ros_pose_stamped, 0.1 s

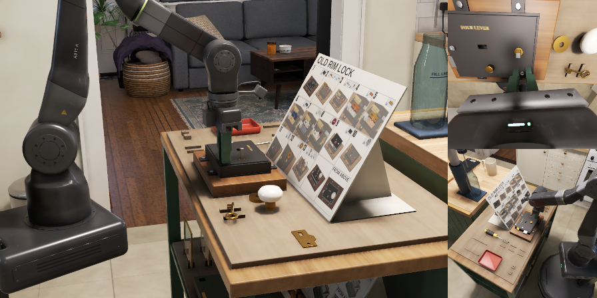R 367 -242 86, 0 0 -100, -31 -95 0, 14. Base. Camera -429 -1302 542, 57 76 -31, 80 -61 -2
pose: {position: {x: 0.3671, y: -0.2416, z: 0.0858}, orientation: {x: 0.988, y: -0.156, z: 0.000, w: 0.002}}
gripper: {position: 0.0144}
base: {forward: 0.0000, left: 0.0000, turn_left: 0.000}

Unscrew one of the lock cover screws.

pose: {position: {x: 0.3667, y: -0.2412, z: 0.0862}, orientation: {x: 0.922, y: -0.386, z: -0.001, w: 0.001}}
